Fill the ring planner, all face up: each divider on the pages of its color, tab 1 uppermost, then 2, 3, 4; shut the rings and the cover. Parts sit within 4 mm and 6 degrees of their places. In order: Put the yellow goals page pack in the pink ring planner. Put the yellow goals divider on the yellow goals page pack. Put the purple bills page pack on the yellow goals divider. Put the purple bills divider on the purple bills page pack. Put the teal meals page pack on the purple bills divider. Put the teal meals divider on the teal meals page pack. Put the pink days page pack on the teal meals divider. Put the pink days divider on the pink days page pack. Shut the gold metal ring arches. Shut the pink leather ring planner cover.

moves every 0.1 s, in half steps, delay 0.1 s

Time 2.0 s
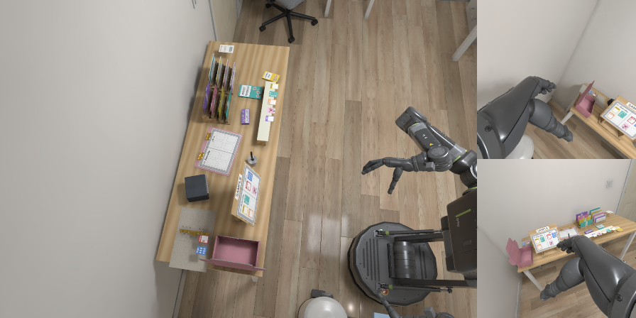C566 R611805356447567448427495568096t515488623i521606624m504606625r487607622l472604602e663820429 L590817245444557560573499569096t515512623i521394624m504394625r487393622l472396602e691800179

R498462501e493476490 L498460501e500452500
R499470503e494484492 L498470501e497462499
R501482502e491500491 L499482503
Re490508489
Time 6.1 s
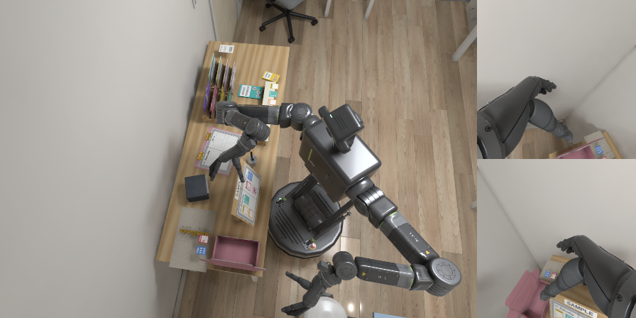C566 R467798359491567426400496508096t515488623i521606624m504606625r487607622l472604602e464816444 L520810258420558513515498599096t515512623i521394624m504394625r487393622l472396602e641790269

hold
hold
hold
hold
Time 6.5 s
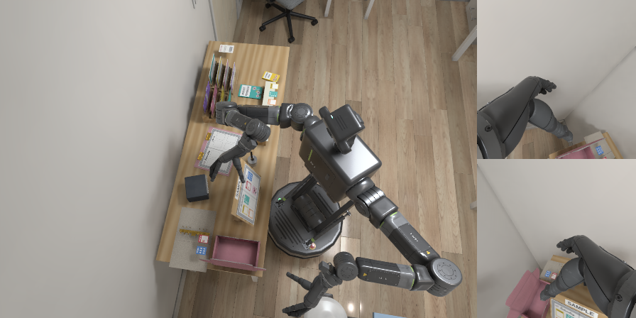C566 R468798358491567426400495508096t515488623i521606624m504606625r487607622l472604602e464816444 L521810258419558513515498599096t515512623i521394624m504394625r487393622l472396602e641790269

hold
B503500497
B512498486
B526496469
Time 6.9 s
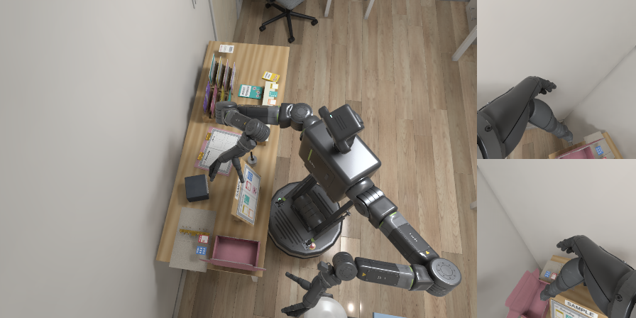C566 R468798359491567426400496508096t515488623i521606624m504606625r487607622l472604602e464816444 L520810258419558514515498599096t515512623i521394624m504394625r487393622l472396602e640790269

B540493453
B548492445
B547492446
B540494455
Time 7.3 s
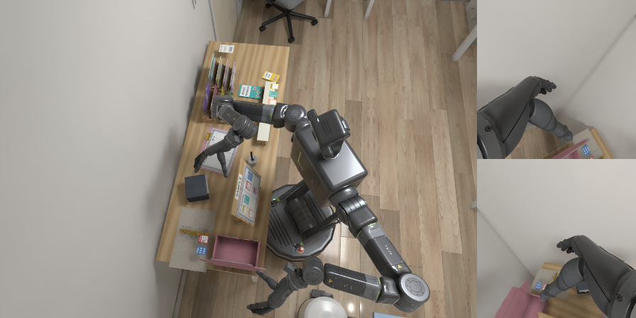C566 R448799367481567428402496522096t515488623i521606624m504606625r487607622l472604602e458816452 L487810260422558524528497596096t515512623i521394624m504394625r487393622l472396602e612788257

B526496471
hold
hold
hold
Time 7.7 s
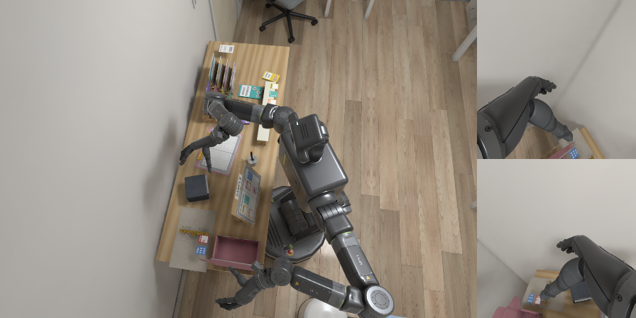C566 R439798374476567430404496528096t515488623i521606624m504606625r487607622l472604602e453816458 L469810264424558530535498594096t515512623i521394624m504394625r487393622l472396602e590792249

hold
hold
hold
hold
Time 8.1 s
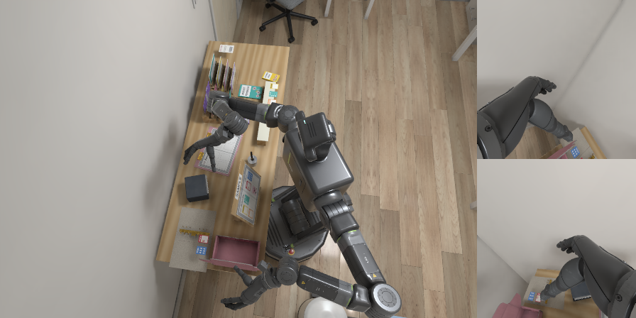C566 R440798373476567430404496528096t515488623i521606624m504606625r487607622l472604602e453816458 L471810264424558530535498594096t515512623i521394624m504394625r487393622l472396602e590790250

hold
hold
R501520493504496503500t500501500i500499500m500499500r500499500l500499500e506496517
R493546481507492505500t500506501i500494501m500493500r500493500l500495503e509506522
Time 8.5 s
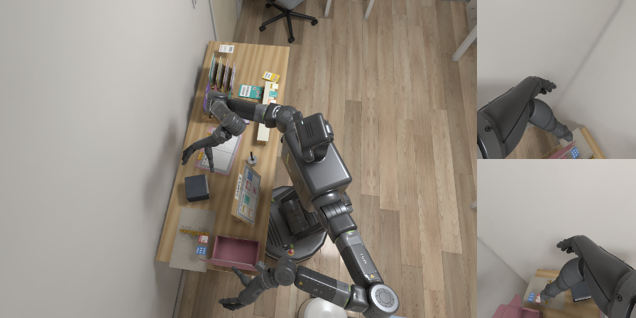C566 R439798373476567430404496528096t515488623i521606624m504606625r487607622l472604602e453816458 L470810264424558530535498594096t515512623i521394624m504394625r487393622l472396602e590790250

R485578469512484507500t500511501i500489501m500488500r500488500l500492504e511528522
R482594464516478510500t500515501i500486501m500488500r500488500
R480604463520476513500t500513500i500488500m500488500r500488500l501493503
R481604465522474514500t500512500i500489500m500488500r500488500l501493503
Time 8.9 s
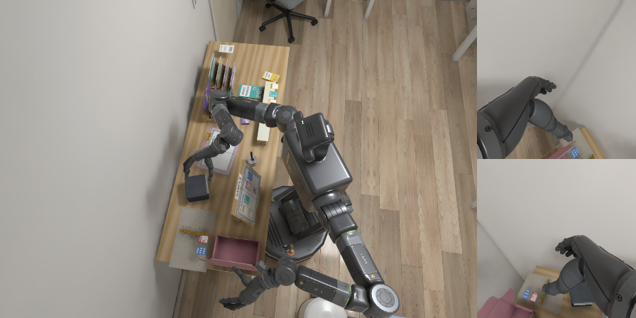C566 R437814367480572434402488516076t515501624i521592626m504594625r488594622l472596606e455820461 L470810264424558530535498594096t515512623i521394624m504394625r487393622l472396602e590790250

R481606467524472513500t500506500i500489500m500488500r500488500l500489503
R481608469526472512500t500506500i500495500m500495500r500495500 L501498502
R477606476525472510500t500505500i500496500m500495500r500496500
R474606479524472508500l500497500
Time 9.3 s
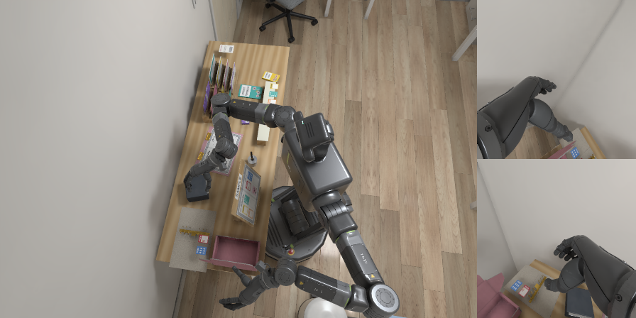C566 R433835360485581443402478495056t515511624i521581626m504582625r488582622l472585610e457830463 L470810264424558530535498594096t515512623i521394624m504394625r487393622l472396602e590790250

R472606485524470508500t500503500i500497500m500498500
R471608485526470507500t501513498i500492499m500496499
R468608489527472505500t500501500i500500499m500499500
R468608489526472503500t500498500i500502500
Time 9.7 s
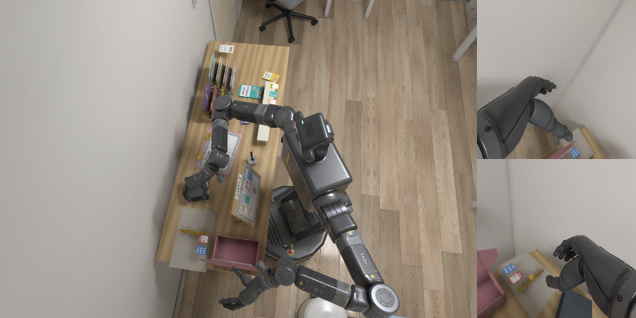C566 R428857357491589456407477472042t516520624i521575625m504578625r488580622l472582610e460837464 L470810264424558530535498594096t515512623i521394624m504394625r487393622l472396602e590790250

R473610491525472501500e498512487
R480612490525470501500m500501500
R489608487526470503500
R501610484526470503500
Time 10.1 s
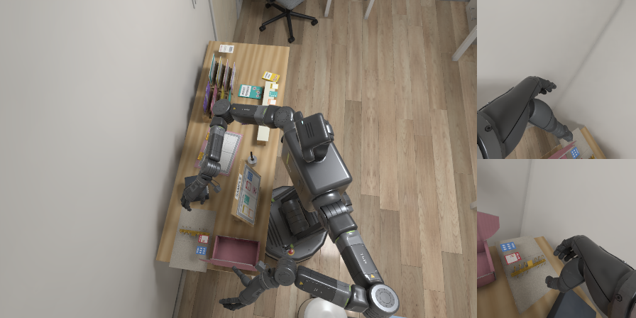C566 R423879355497596471415483450049t515515624i521579625m504579625r488580622l472582610e459840461 L470810264424558530535498594096t515512623i521394624m504394625r487393622l472396602e590790250

R514610482526472503500
R522608480526472503500e494522456
R528602480523474502500e495520453
R527592482521476503500
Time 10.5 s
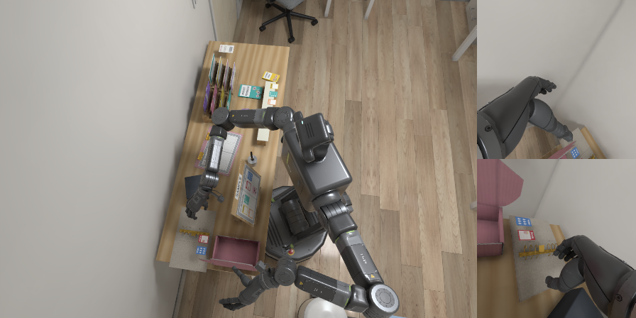C566 R426901352499599488427492432049t515515624i521579625m504579625r488580622l472582610e459845453 L470810264424558530535498594096t515512623i521394624m504394625r487393622l472396602e590790250

R524574486516482501500
R518556491510488502500
R510530497
R504512503501498502500
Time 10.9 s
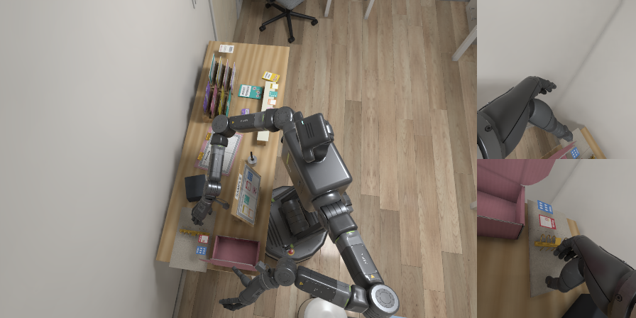C566 R430915349499600498435498424049t515515624i521579625m504579625r488580622l472582610e459849446 L470810264424558530535498594096t515512623i521394624m504394625r487393622l472396602e590790250

hold
hold
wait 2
R501496502
hold
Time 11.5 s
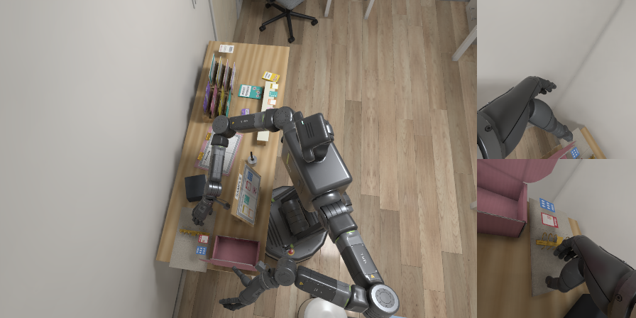C566 R430916350499600498435498424049t515515624i521579625m504579625r488580622l472582610e459850445 L470810264424558530535498594096t515512623i521394624m504394625r487393622l472396602e590790250

R500496504
hold
hold
hold
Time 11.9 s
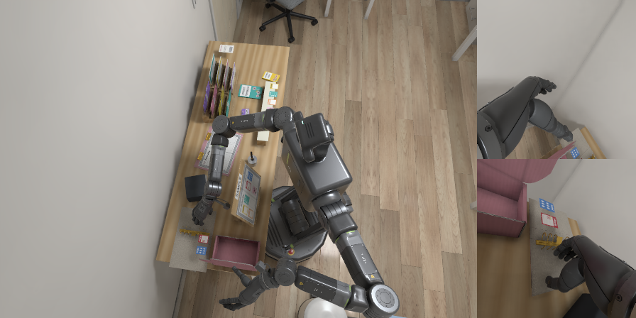C566 R430916350499600498435498424049t515515624i521579625m504579625r488580622l472582610e459850446 L470810264424558530535498594096t515512623i521394624m504394625r487393622l472396602e590790250

R501512502
R502526504
R500532504
R500526504
R500520504
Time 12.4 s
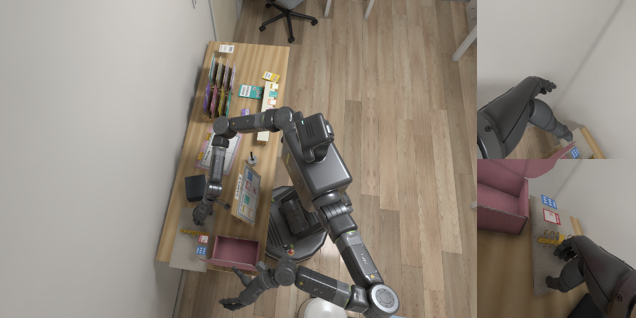C566 R430920350499600498435498424049t515515624i521579625m504579625r488580622l472582610e460852445 L470810264424558530535498594096t515512623i521394624m504394625r487393622l472396602e590790250

R501516502
R488508495
R480508490
R469508486
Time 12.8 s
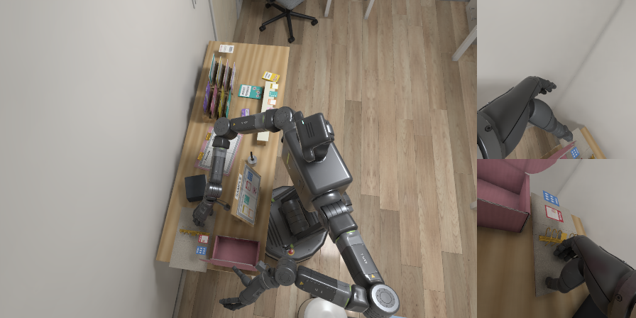C566 R430922350499600498435498424052t515512624i521579625m504579625r488580622l472582610e460853444 L470810264424558530535498594096t515512623i521394624m504394625r487393622l472396602e590790250

R465508484t499507500
R463508483t499506500i500499500
R463508485t499513500i500495500m500498500e492492470
R464506486t500520498i500492499m500496499
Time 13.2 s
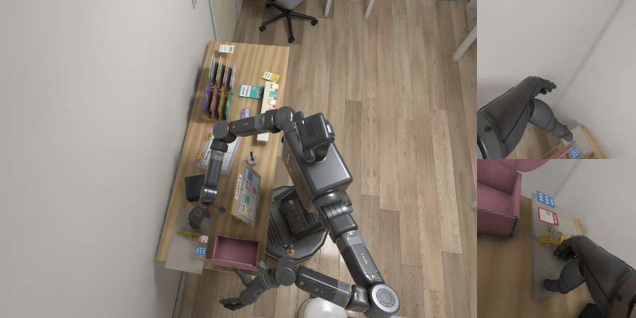C566 R424922346499600499435499424056t516508624i521579625m504579625r488580622l472582610e459852439 L470810264424558530535498594096t515512623i521394624m504394625r487393622l472396602e590790250

R466506485t500525497i500490499m500495499
R465508484t498501500i500505500m500502500
R465506484t498493501i500508501m500504501
R465506484t497489502i500509501
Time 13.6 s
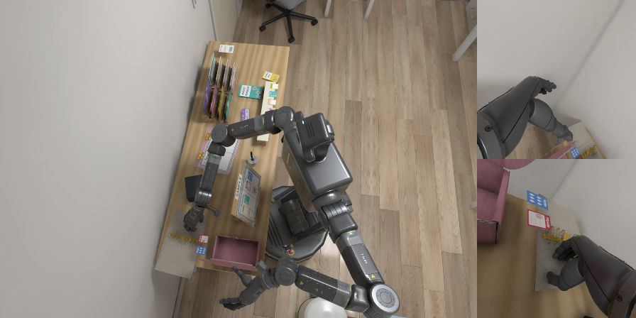C566 R418922343499600499435499424035t517523623i521571625m504575624r488580622l472582610e458850433 L470810264424558530535498594096t515512623i521394624m504394625r487393622l472396602e590790250

R470508488t496495500i500503500
R478508495t495500500
R487508502t495504500
Rt495506500
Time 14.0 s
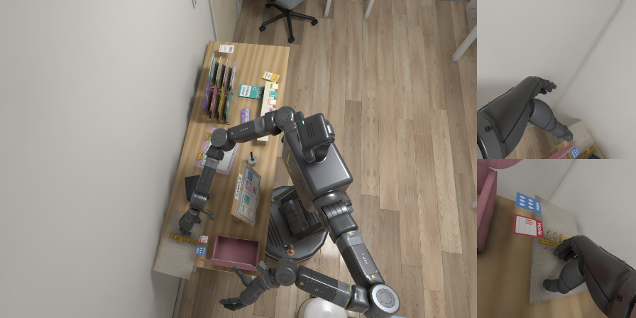C566 R413922339499600499435499424057t517507624i521579625m504579625r488580622l472582610e457849427 L470810264424558530535498594096t515512623i521394624m504394625r487393622l472396602e590790250

Rt495508500i500501500
Rt494510500
R492508502t494511499
R487508495499496503500t494512499
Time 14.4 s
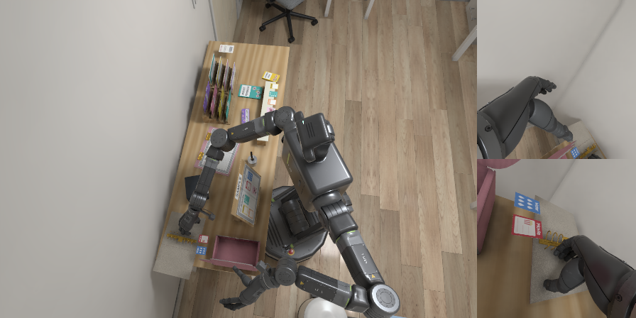C566 R413922339500600499435499424056t516508625i521579625m504579625r488580622l472582610e457849427 L470810264424558530535498594096t515512623i521394624m504394625r487393622l472396602e590790250

R482508491499494503500t496512499
R483508488499492503500
R487508491498494501500t499511499
R491508495
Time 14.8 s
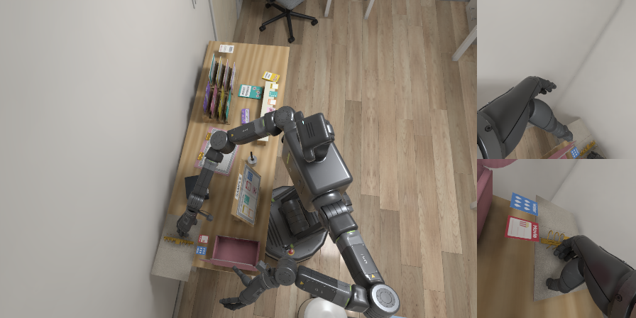C566 R410922337499600499438499422052t512512624i521579625m504579625r488580622l472582610e457848424 L470810264424558530535498594096t515512623i521394624m504394625r487393622l472396602e590790250

Rt501510499
Rt501510500
Rt502509500
hold
R504508503t503508500
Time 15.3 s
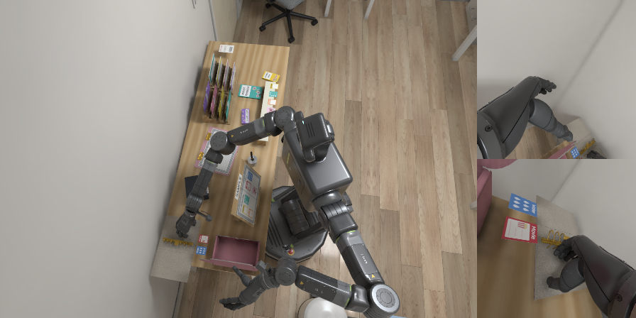C566 R409922336499600499439499421049t512515624i521579625m504579625r488580622l472582610e457848422 L470810264424558530535498594096t515512623i521394624m504394625r487393622l472396602e590790250

R506508504t503508500
R510510502t504507500
R513510503
R514510502t506504500
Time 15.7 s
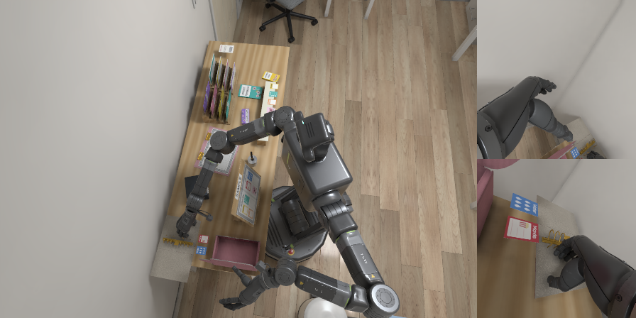C566 R410922337499600499439498421047t511518624i521579625m504579625r488580622l472582610e457848423 L470810264424558530535498594096t515512623i521394624m504394625r487393622l472396602e590790250

R514506502
R515492504t508500500
R512472510t505503500i500497500m500497500r500497500l500499500
R510448524500502500500t500507500i500492500m500492500r500492500l500494499e487474542
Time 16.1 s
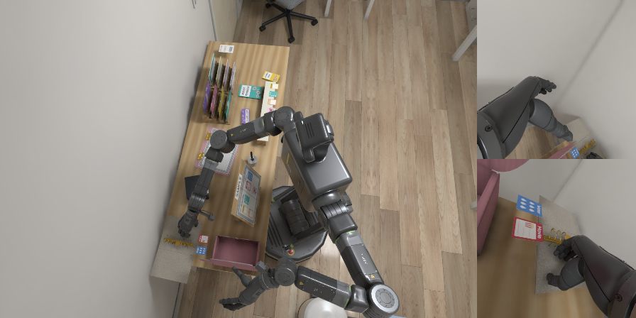C566 R413921337499600499439498421043t518521624i521579625m504579625r488580622l472582610e457848426 L470810263424558530535497594096t515512623i521394624m504394625r487393622l472396602e590790250

R510432542500504500500t498509500i500488500m500488500r500488500l500490499e484464559
R514426569501508497500t498504500i500488500m500488500r500488500l500490500e487462582
R516426588501510497500t499502500i500495500m500495500r500495500l500493500e494462597
R514428602503514496500t499502500i500495500m500495500r500495500l500495500
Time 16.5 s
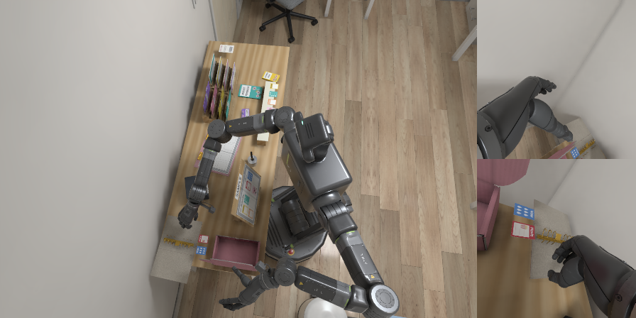C566 R414909346500600499436499423023t515528624i521567625m504566625r488567622l472572609e455843436 L470810264424558530535497594096t515512623i521394624m504394625r487393622l472396602e590790250

R516430606502514495500t500503499i500498499m500499499l500495500
R515432608502514495500t501515495i500491497m500495498
R516434610502514495500t500501500i500499500m500499500
R517438612502516495500t501509497i500495499m500497499
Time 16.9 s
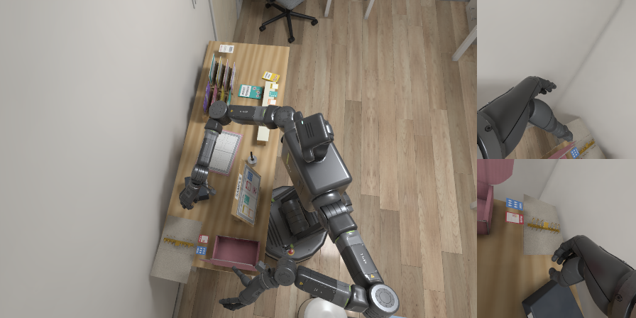C566 R417896367502600500429501429010t516537622i521560624m504563624r488564622l472566609e456836456 L470810264424558530535498594096t515512623i521394624m504394625r487393622l472396602e590790250

R518440614502516495500t502516493i499491497m500495498e537452593
R517444616503516496500t500497501i500501500m500500501
R518448618503516496500t499488504i500506502m500503501
R519456620503518496500m500504502
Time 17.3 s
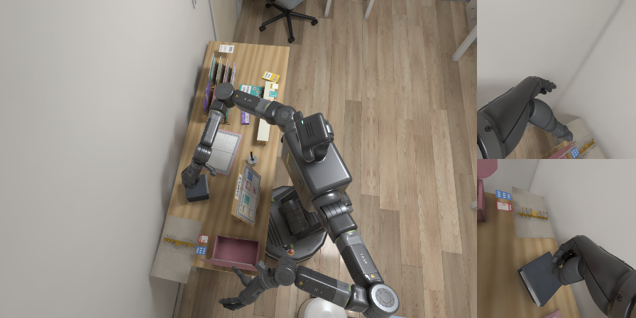C566 R420885388504600501422503438003t516541621i521558623m504561624r488564622l472566609e463827475 L470810264424558530535498594096t515512623i521394624m504394625r487393622l472396602e590790250

R519460620501518497500
R520466622501518497500
R520470622499520498500
R521472621500520500500
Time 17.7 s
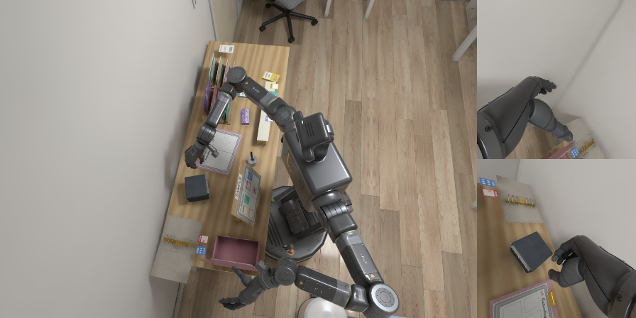C566 R424877412505600501415505448018t515530624i521563625m504564625r488564622l472566609e477821492 L470810264424558530535498594096t515512623i521394624m504394625r487393622l472396602e590790250

R522474623499522503500
R524472622499524503500
R525468619497524504500
R526464616495524504500
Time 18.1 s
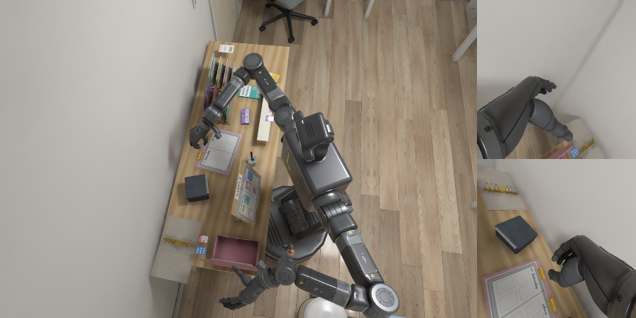C566 R428872436503600499408503462018t515530624i521563625m504564625r488564622l472566609e496814505 L470810264424558530535498594096t515512623i521394624m504394625r487393622l472396602e590790250

R524462617496524506500e613468531
R523464620497522508500
R521470621497520508500
R522480623497518508500
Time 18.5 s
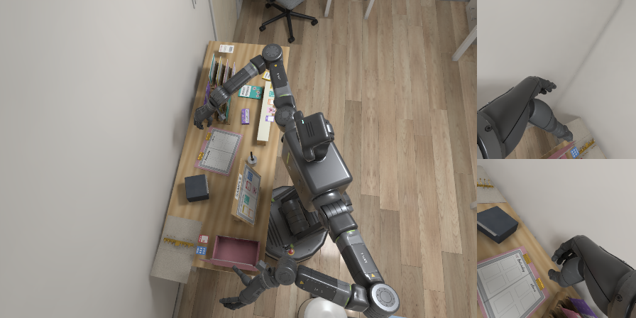C566 R433865459498600496403497476018t515530624i521563625m504564625r488564622l472566609e518807512 L470810264424558530535498594096t515512623i521394624m504394625r487393622l472396602e590790250

R519488624497518508500
R518494623500516509500e576488496
R516498624500516509500e566498494
R516502624499514507500e553504494
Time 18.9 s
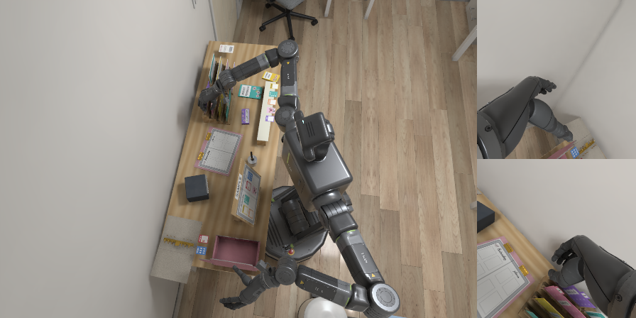C566 R436863483492600495401491488018t515530624i521563625m504564625r488564622l472566609e535803512 L470810264424558530535498594096t515512623i521394624m504394625r487393622l472396602e590790250

R515506622501512506500e542510495
R515508622501512506500
R516510624502512508500
R514512624502512508500
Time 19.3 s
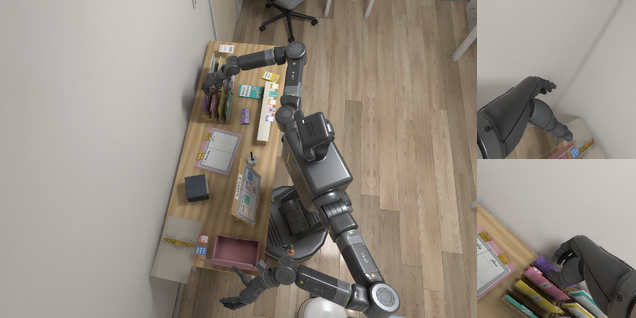C566 R439864508486599495401486497018t515530624i521563625m504564625r488564622l472566609e545804511 L470810264424558530535498594096t515512623i521394624m504394625r487393622l472396602e590790250

R513512623502510508500
R513514623501510506500
R515516622501510506500
R513518618503510505500
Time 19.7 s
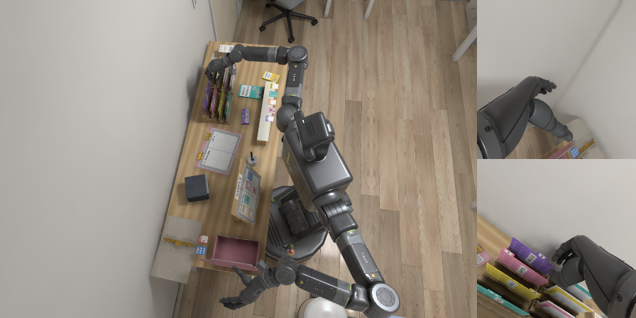C566 R442867533481598496402481504018t515530624i521563625m504564625r488564622l472566609e547812511 L470810264424558530535498594096t515512623i521394624m504394625r487393622l472396602e590790250

R513518621504512507500
R513520621504512507500
R513520612501510506500
R508512572502506504500
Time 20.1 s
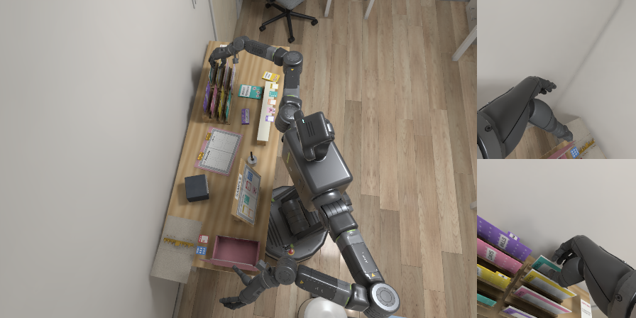C566 R444871557476597499403476511018t515530624i521563625m504564625r488564622l472566609e542821512 L470810264424558530535498594096t515512623i521394624m504394625r487393622l472396602e590790250

R503504530
hold
hold
hold
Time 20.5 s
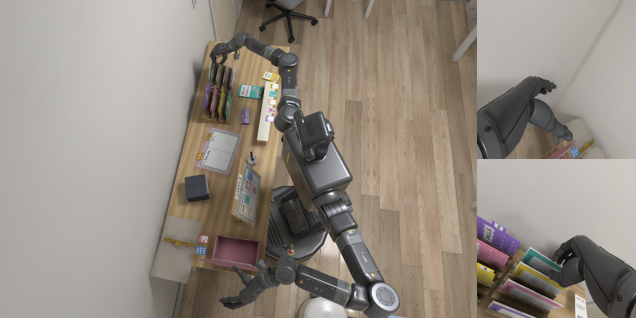C566 R445872563475597499404475512018t515530624i521563625m504564625r488564622l472566609e537824512 L470810264424558530535498594096t515512623i521394624m504394625r487393622l472396602e590790250

hold
hold
R496498495
hold
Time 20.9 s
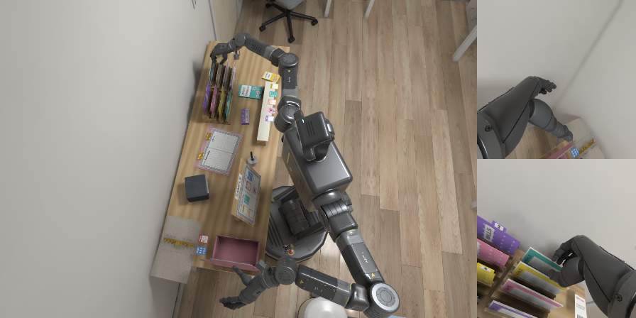C566 R445873563475597500404475512018t515530624i521563625m504564625r488564622l472566609e537824512 L470810265424558530535498594096t515512623i521394624m504394625r487393622l472396602e590790250

hold
hold
hold
R500508518500502500500
R500518536501504502500
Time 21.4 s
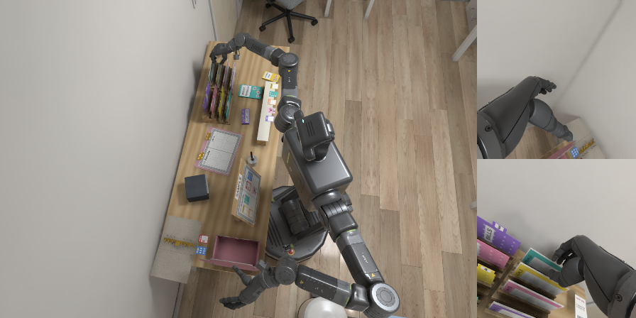C566 R445872563475597500404475512018t515530624i521563625m504564625r488564622l472566609e537824512 L470810264424558530535498594096t515512623i521394624m504394625r487393622l472396602e590790250

R497516530
R497506513
R497498499500500500500
R501496497
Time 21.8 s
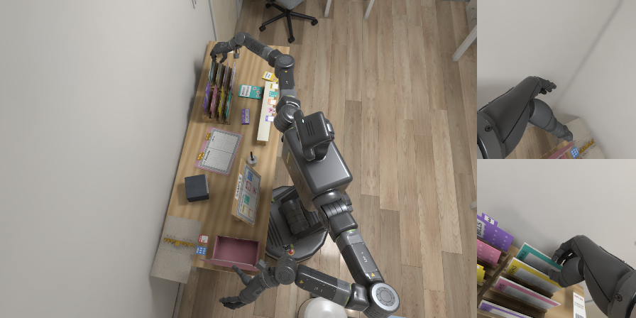C566 R444875568474597500404474514018t515530624i521563625m504564625r488564622l472566609e532826512 L470810265424558530535498594096t515512623i521394624m504394625r487393622l472396602e590790250

hold
R499506498
R496522497503500501500
R496536495504500500500
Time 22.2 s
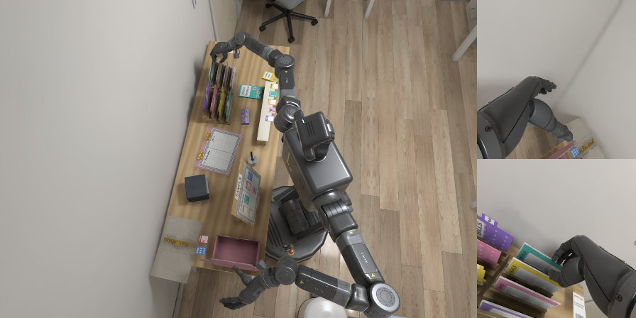C566 R445876568474597500404474514018t515530624i521563625m504564625r488564622l472566609e532826512 L470810264424558530535498594096t515512623i521394624m504394625r487393622l472396602e590790250

R496542493506500499500
R496540493
R497538495503500501500
R498534496
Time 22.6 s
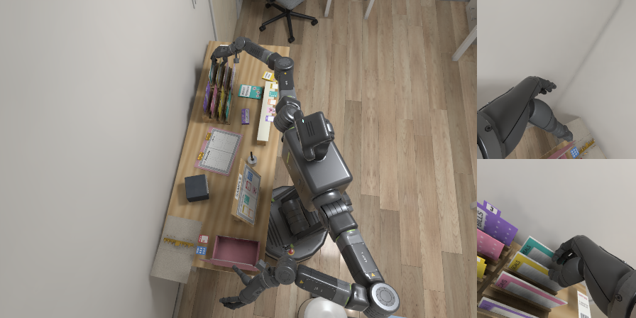C566 R444884568474597503404474513018t515530624i521563625m504564625r488564622l472566609e532830511 L470810265424558530535498594096t515512623i521394624m504394625r487393622l472396602e590790250

R499532498
R499524498t500504501i500496501m500495500r500495500l500495500
R499514498
Rt500505500i500495500m500495500r500494500l500495500
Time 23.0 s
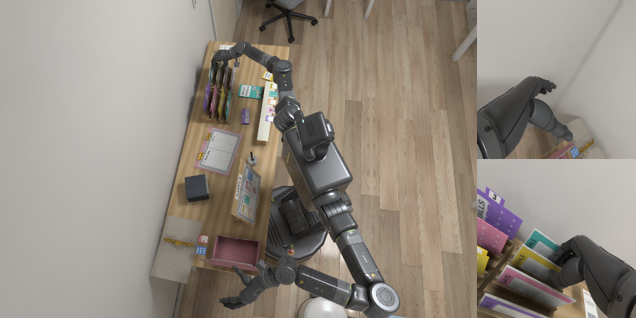C566 R444890568473596503405473513017t515531624i521562625m504563626r488563622l472565609e530834510 L470810264424558530535498594096t515512623i521394624m504394625r487393622l472396602e590790250

Rt500506500i500493500m500495500r500494500l500495500
Rt500506500i500493500m500495500r500494500l500495500
Rt500505500i500493500m500494500r500494500l501494500
Ri500496499m500497500r500499499l501495500
